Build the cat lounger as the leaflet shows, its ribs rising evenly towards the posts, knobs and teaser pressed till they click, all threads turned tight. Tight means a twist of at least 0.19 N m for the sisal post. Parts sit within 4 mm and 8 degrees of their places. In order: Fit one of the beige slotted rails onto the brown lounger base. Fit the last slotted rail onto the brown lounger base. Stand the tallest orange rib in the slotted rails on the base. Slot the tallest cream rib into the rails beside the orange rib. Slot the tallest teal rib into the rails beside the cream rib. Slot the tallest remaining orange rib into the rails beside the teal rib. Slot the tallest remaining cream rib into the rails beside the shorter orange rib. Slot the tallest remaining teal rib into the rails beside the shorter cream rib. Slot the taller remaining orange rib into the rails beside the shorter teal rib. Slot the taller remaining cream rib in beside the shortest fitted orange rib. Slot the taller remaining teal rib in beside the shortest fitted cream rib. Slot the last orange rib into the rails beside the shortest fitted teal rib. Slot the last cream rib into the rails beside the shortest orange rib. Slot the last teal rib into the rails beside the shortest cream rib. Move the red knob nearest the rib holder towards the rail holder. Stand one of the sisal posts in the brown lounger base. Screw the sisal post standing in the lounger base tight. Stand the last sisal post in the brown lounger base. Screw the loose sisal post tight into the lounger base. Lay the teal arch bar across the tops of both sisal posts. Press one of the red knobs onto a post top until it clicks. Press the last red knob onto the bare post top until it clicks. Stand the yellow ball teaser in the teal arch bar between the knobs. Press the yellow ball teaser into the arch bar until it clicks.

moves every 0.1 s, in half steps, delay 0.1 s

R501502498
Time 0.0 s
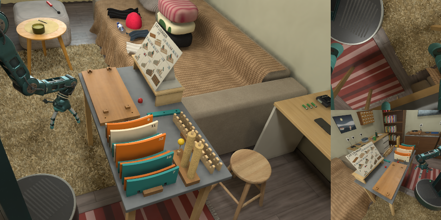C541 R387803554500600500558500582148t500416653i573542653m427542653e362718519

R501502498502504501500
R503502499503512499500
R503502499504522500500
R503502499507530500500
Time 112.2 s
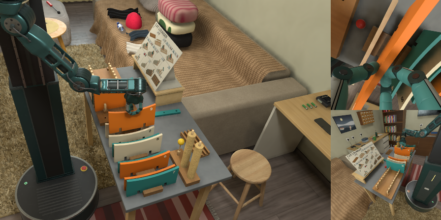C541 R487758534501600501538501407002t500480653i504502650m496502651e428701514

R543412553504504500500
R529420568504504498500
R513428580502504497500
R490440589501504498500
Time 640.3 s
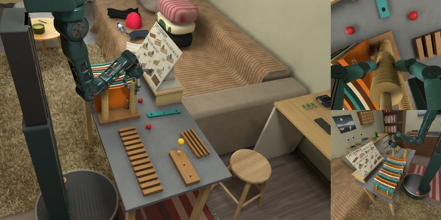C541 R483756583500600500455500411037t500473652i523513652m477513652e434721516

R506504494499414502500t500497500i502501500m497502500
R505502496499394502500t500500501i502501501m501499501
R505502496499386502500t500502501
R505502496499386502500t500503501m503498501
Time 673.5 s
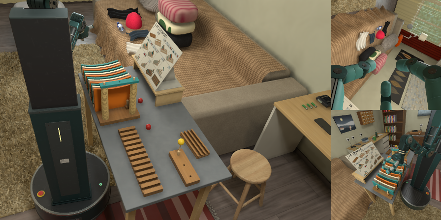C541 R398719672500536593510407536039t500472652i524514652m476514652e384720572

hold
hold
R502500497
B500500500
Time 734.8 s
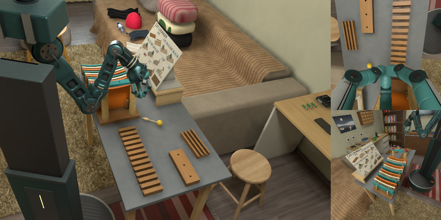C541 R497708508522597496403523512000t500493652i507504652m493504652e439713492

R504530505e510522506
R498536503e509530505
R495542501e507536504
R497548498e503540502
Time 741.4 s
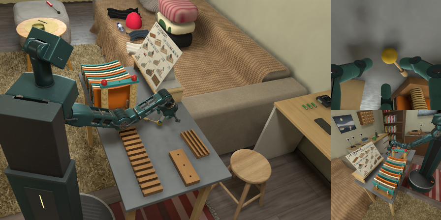C541 R529795567477593530403481482052t500466652i530517653m470517653e472755511

R492528493
R494528494500498500500
R494532499
R495534504
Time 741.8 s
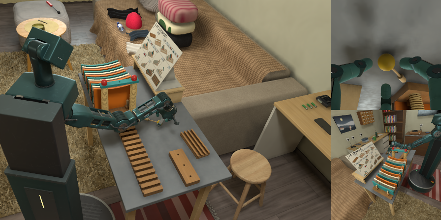C541 R528801565476593529404481481052t500466652i530517653m470517653e471758510

R493532508
R496528507
hold
R500508500
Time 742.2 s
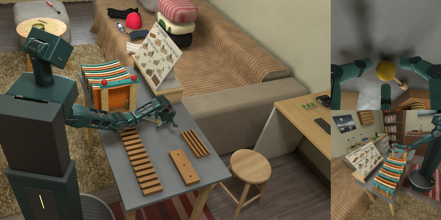C541 R527806567476593529404481481052t500466652i530517653m470517653e469759510

hold
Rt500505500i495497500m505497500
hold
Rt500505500i495497500m505497500
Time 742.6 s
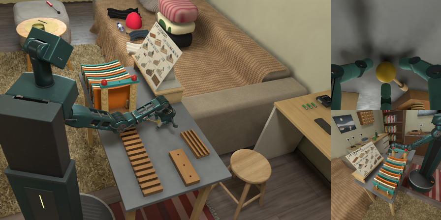C541 R527807566476593529404481481047t500469652i528516653m472516653e469760510

Rt500505500i495497500m505497500
Rt500505500i495497500m505497500
Rt500505500i495497500m505497500
Rt500505500i495497499m505497499
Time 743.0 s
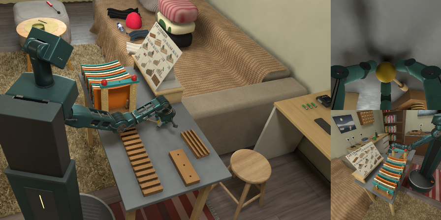C541 R527807566476593529404481481034t500475652i522513653m478513653e469760510

Rt500501500i498499499m502499499
Rt500505497i492496496m508495496
Rt500510495i486492493m514492493
Rt500513494i483490491m517490491
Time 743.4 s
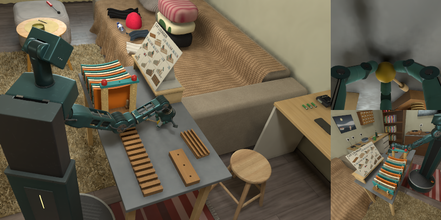C541 R527807566476593529404481481030t500476652i520512652m480512652e469760510

Ri484491492
hold
hold
R504486498
R506468494
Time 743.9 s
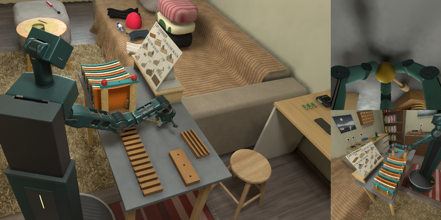C541 R527806566476593529404481481029t500477652i520511652m480511652e469760510

R508454491
R506452490
R505456491
R501464494499498497500
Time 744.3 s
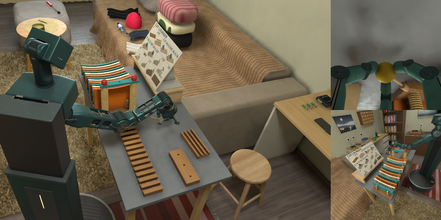C541 R528797565476593529404481481029t500477652i520511652m480511652e471758510

R489464496496498491500
R473458495497498482500
R455450494496498472500
R445444491494496466500
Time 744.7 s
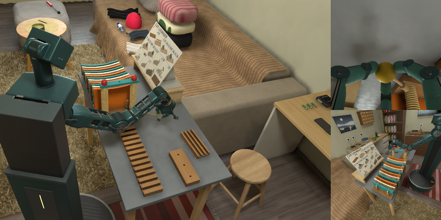C541 R525788563485595528402490480029t500477652i520511652m480511652e469760510

R443444490493496464500
R448448490492496463500
R451458489492496463500
R454464492492496463500
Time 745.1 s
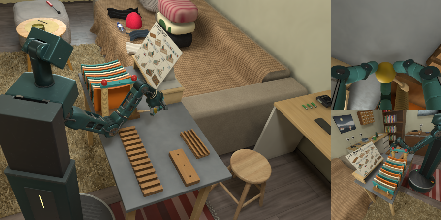C541 R515776561510597523404516478029t500477652i520511652m480511652e458770511

R459472490492496463500
R465478489493496461500
R469488489493498461500
R474494489493498461500
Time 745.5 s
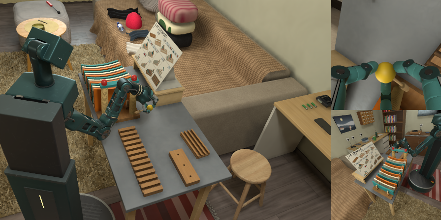C541 R508770558536591519412540474029t500477652i520511652m480511652e446777512

R476498490494496462500
R477498491494496462500
R478498494494496462500
R479498497494494462500
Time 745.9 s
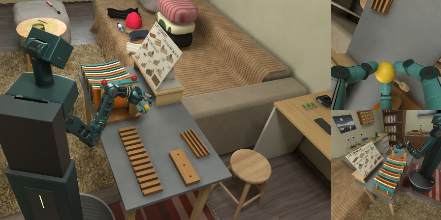C541 R503769556560579517427562470029t500477652i520511652m480511652e434785506

R478498498494494462500
R477496500496496460500
R478496501496496460500
R480498502496496460500t500513495i485490493m515490493
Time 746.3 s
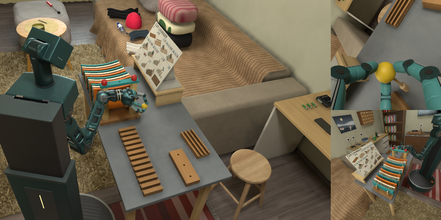C541 R499767556578560517448578465029t500477652i520511652m480511652e424790497

R480498502496498460500i485490493m515490493
R482500503494498462500i485490493m515490492
R485502503495498469500i485490493m516490492
R490502501497498477500i485490493m515490492
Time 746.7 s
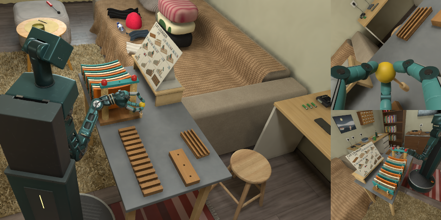C541 R496765557591537517472588461029t500477652i520511652m480511652e418793488

R495502501498498487500i485490492m515490492
Ri485490492m515489492
Ri485490492m515489492
Ri485490492m515489492
Ri485490492m515489492
R500498500i485490492m515489492
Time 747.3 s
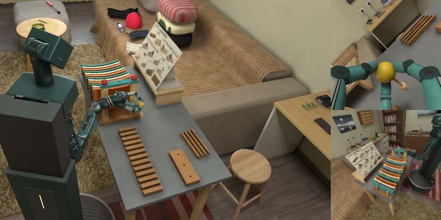C541 R495765557594530517479589460029t500477652i520511652m480511652e416794484

R500490500i485490492m515489492e501488505
R500482500i485490492m515489492e502478504
R500474500i485490493m515489492e501468503
R500468500i486490493m515489492e501462503
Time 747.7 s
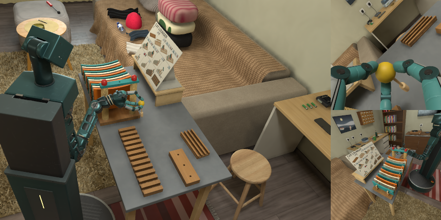C541 R495762557594530517479589460029t500477652i520511652m480511652e416792485

R500458500i486490492m515489492e501456505
R500452500i485490492m515489492e502454508
R500448500i485490492m515489492e504454509
R500454500i486490493m515489492e503454506
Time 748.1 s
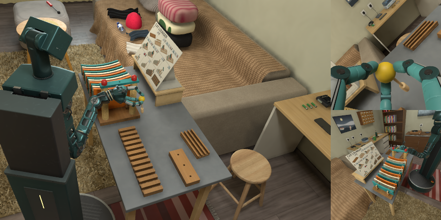C541 R495754557594530517479589460029t500477652i520511652m480511652e416784485

R500456500i486490493m515489492e501454505
R498460499i486490493m515489492e502454504
R500458500i486490493m515489492e501456505
R500462500t500513494i486490493m515489492e502456504
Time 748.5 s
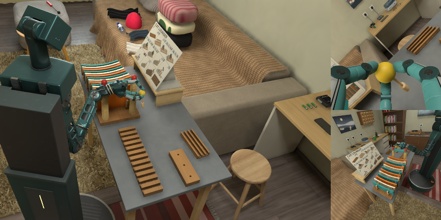C541 R495743557594530517479589460029t500477652i520511652m480511652e416774485

R500460500i486490493m515489492e501456505
R500462500i486490493m515489492e501456503
R500458500i486490493m515489492e501456505
R500460500i486490493m515489492e501456505
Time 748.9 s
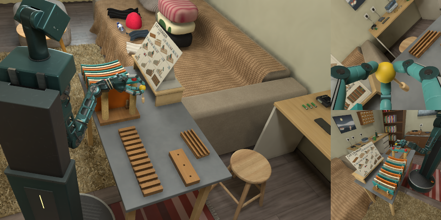C541 R495735557594530517479589460029t500477652i520511652m480511652e416765485

R500460500i486490493m515489492e501456505
R500462500i486490493m515489492e501456503
R500460500i486490493m515489492e501456505
R500460500i486490493m515489492e501456505
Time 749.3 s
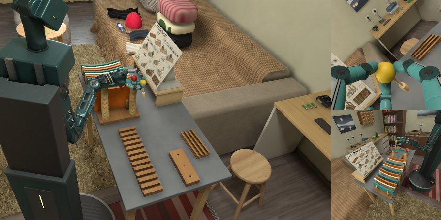C541 R495726557594530517479589460029t500477652i520511652m480511652e416756485

R499462502i486490493m515489492e502456504
R499460502i486490493m515489492e501456503
R500458500i486490493m515489492e501456505
R500460500i486490493m515489492e502456504
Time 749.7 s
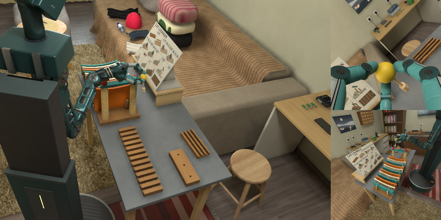C541 R495717557594530517479589460029t500477652i520511652m480511652e416747485

R500462500i486490493m515489492e501456503
R500460500i486490493m515489492e501456503
R500460500i486490493m515489492e502456504
R500460500i486490493m515489492e501456505
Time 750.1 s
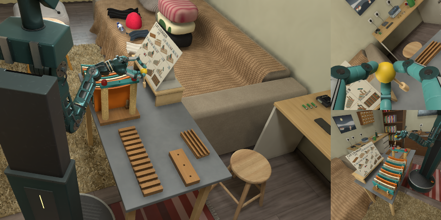C541 R495708557594530517479589460029t500477652i520511652m480511652e416739485

R500462500i486490493m515488492e502456504
R500460500i486490493m515488492e502456504
R500458500i486490493m515488492e501456505
R500460500i486490493m515488492e501456505
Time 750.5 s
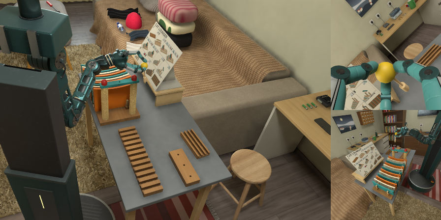C541 R495699557594530517479589460029t500477652i520511652m480511652e416730485

R500466500i486490493m514488492e501456503
R500474500i486490493m514488492e499458497
R497484501i486490493m514488492e500470500
R498492499i486490493m514488492e501486503
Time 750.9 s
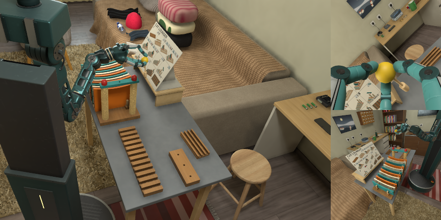C541 R495691557594530517479589460029t500477652i520511652m480511652e416721485

Ri486490493m514488492
R502500501i486490493m514488492
Ri486490493m514488492
Ri486490493m514488492
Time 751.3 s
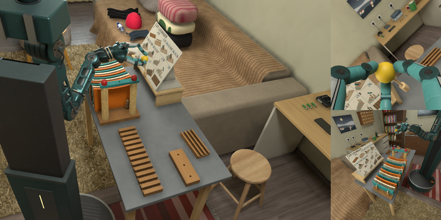C541 R495690557594530517479589460029t500477652i520511652m480511652e416719484

Ri486490493m514488492
R494504503500498500500i486490493m514488492
R483506506499492502500i486490493m514488492
R467508513496484502500i486490493m514488492
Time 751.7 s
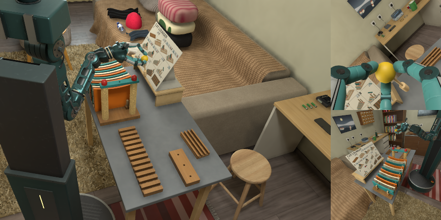C541 R494690557594530518479589459029t500477652i520511652m480511652e416719484

R451512520495474501500i486490493m514488492
R435520527494468503500i486489493m514488492
R426526531493464505500i486489493m514488492
R424536534493462505500i486489493m514488492
